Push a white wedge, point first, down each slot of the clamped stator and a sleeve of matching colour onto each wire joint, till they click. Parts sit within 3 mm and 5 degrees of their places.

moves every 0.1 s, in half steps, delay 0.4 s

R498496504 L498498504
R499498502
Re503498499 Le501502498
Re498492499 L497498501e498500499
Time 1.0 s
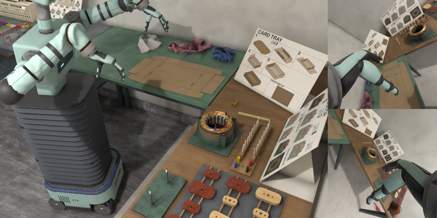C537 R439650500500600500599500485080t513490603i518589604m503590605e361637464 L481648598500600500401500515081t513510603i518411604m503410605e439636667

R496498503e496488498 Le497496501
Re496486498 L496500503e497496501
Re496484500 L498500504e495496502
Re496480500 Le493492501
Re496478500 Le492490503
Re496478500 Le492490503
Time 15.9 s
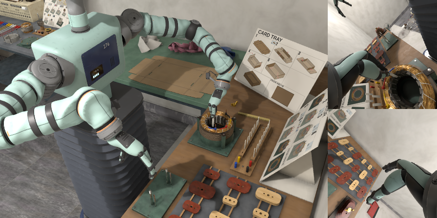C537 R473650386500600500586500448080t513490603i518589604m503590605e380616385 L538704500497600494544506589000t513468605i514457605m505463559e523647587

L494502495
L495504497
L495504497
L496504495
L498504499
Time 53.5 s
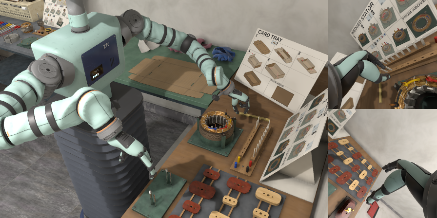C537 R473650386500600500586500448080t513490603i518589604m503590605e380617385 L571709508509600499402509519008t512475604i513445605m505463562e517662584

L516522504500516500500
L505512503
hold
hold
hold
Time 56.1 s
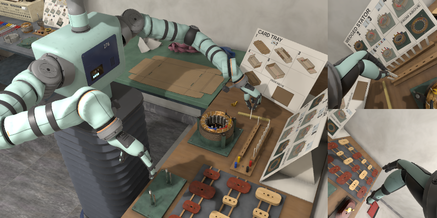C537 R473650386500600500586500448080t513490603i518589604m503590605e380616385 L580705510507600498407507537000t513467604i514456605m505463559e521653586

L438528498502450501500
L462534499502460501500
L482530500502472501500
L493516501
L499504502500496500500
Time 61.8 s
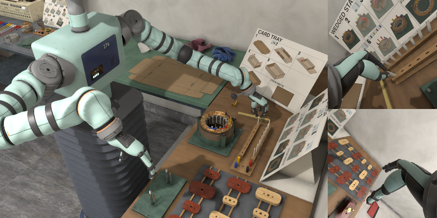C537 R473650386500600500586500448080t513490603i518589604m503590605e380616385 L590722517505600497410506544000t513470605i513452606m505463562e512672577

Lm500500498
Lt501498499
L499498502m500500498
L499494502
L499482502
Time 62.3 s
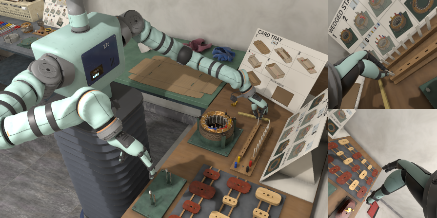C537 R473650386500600500586500448080t513490603i518589604m503590605e380617385 L591724517506600497410506544000t512467605i514455606m505463562e512673576

L497468501
L493450501
L480438499500496500500
L459434497500486500500
L441438497500470500500
L429444493499454502500
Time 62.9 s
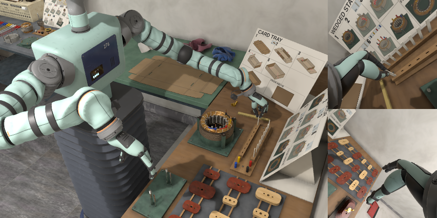C537 R473650386500600500586500448080t513490603i518589604m503590605e380617385 L590721517506600497410506544000t513467604i514456606m505463559e512672577

L421452491499442502500
L417462491502436501500
L417468491502436501500
L412480491502436501500
L417496491502436501500
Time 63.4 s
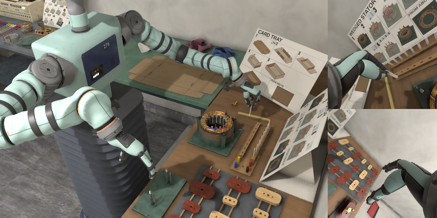C537 R473650386500600500586500448080t513490603i518589604m503590605e380617385 L580706516506600498404507529000t513467604i514456606m505463559e509674581

L432514492502436501500
L451528495504442502500
L473530500504456502500
L488522501503472499500
L497510501
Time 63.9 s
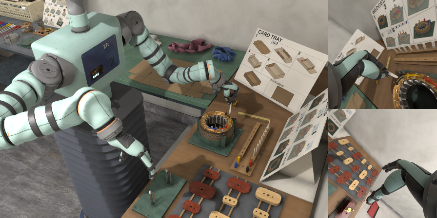C537 R473650386500600500586500448080t513490603i518589604m503590605e380617385 L556698513506600501407506464000t513467605i514456606m505463559e493690559

L499502502
hold
hold
hold
L500498504502500496500
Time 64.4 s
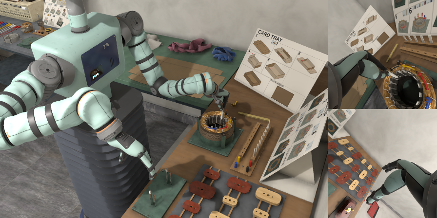C537 R473650386500600500586500448080t513490603i518589604m503590605e380617385 L549704512505600504425507434000t513467605i514456606m505463559e482693545

L503496508503500495500
L503496508503502495500
L504498506503502495500
L505500507502500496500
L505502507
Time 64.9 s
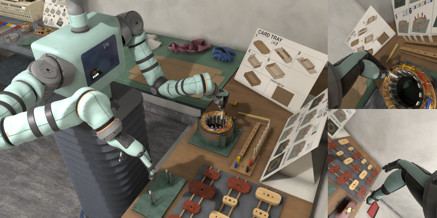C537 R473650386500600500586500448080t513490603i518589604m503590605e380617385 L549704513507600505425508435000t513467604i514456606m505463559e482693546

L505504507
L504504506
L504504506
L502504505
L499506502
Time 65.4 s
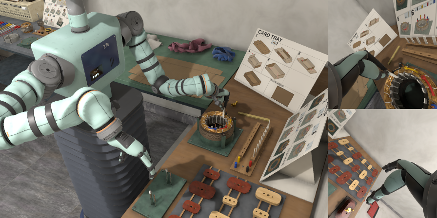C537 R473650386500600500586500448080t513490603i518589604m503590605e380617385 L550704514510599507425512435000t513467604i514456606m505463559e484693548

L496506500
hold
hold
hold
L499502502t500499500i500501500
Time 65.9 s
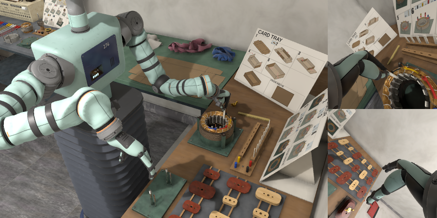C537 R473650386500600500586500448080t513490603i518589604m503590605e380617385 L551707515510599507425512435000t513467604i514456606m505463559e484693550

L499508502t500501500i500501500
L499508502i500499500
L498506504t500502500i500498500
L496502503t500502500i500497500
L496498500t500503500i499495500
L496486498t500506500i498487500m500500501
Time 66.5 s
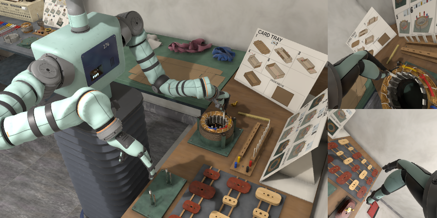C537 R473650386500600500586500448080t513490603i518589604m503590605e380617385 L551708514510599507425512435000t513468605i514455606m505463559e484694550

L501474498500502500500t500504500i498486498m500500502
L528476498500512500500i499491498
L558488496499524502500i500498499m500500502
L584500498499542502500i500502501e589458563
L599508499499556502500e601440588
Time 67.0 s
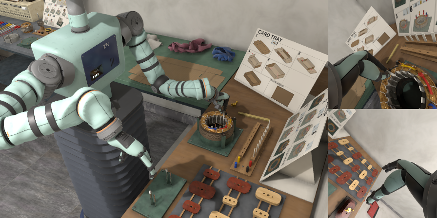C537 R473650386500600500586500448080t513490603i518589604m503590605e380617385 L550709514510599507425512435000t512471605i514454606m505463559e483694550

L602514498498562504500e593428581
L602518498498564504500e579426565
L599520499498564504500
L595524499495562504500
L584528498496562503500
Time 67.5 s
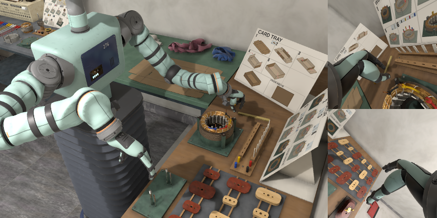C537 R473650386500600500586500448080t513490603i518589604m503590605e380617385 L568707512510599505409511461007t512474605i513446606m505463562e501685561

L569528501496562503500
L546524503497548501500
L525518504496532498500
L510510503496516498500
L501500503498504499500
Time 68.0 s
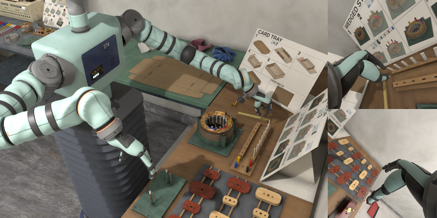C537 R473650386500600500586500448080t513490603i518589604m503590605e380617385 L594715510506600500402506519007t512474605i513446606m505463562e517667569

hold
L497496501
L497498501t500496500i500504500
L497508501t500494500i501506500
L498518499i501506500
